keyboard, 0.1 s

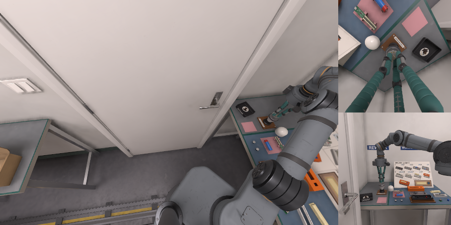R 650 678 406, 0 100 0, -99 0 -13, 15. Base. Camera 793, 0 85 52, 100 0 0

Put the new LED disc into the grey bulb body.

> f1 x5
